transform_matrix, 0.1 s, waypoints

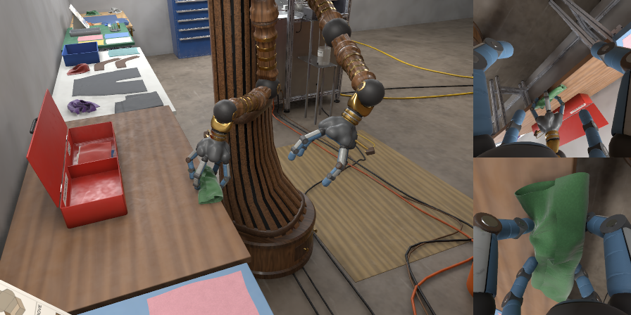R 18 -607 857, -23 -25 -94, 97 2 -24, 83, tips 0 -52 179, 52 0 179, 0 51 179, -51 0 179. L 406 -546 991, -44 -39 -81, 70 -72 -2, 160, tips 0 89 179, 90 0 179, 0 -90 179, -90 0 179. Base. Camera 655 -1505 1599, -42 75 -51, 88 47 -3
right matrix: -0.076 0.971 -0.228 0.018 0.968 0.017 -0.248 -0.607 -0.237 -0.240 -0.941 0.857; gripper: 0.083; thumb: 0.000 -0.052 0.179; index: 0.052 0.000 0.179; middle: 0.000 0.051 0.179; ring: -0.051 0.000 0.179
left matrix: 0.572 0.695 -0.436 0.406 0.572 -0.719 -0.395 -0.546 -0.588 -0.024 -0.809 0.991; gripper: 0.160; thumb: 0.000 0.089 0.179; index: 0.090 0.000 0.179; middle: 0.000 -0.090 0.179; ring: -0.090 0.000 0.179
base: 0.000 0.000 0.000

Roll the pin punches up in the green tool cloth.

right matrix: -0.076 0.971 -0.228 0.018 0.969 0.018 -0.248 -0.607 -0.237 -0.240 -0.942 0.857; gripper: 0.084; thumb: 0.000 -0.052 0.178; middle: 0.000 0.052 0.179; ring: -0.052 0.000 0.179
left matrix: 0.574 0.693 -0.437 0.406 0.576 -0.721 -0.386 -0.546 -0.582 -0.030 -0.812 0.991; gripper: 0.159; thumb: 0.000 0.090 0.179; index: 0.090 0.000 0.178; middle: 0.000 -0.089 0.178; ring: -0.090 0.000 0.178
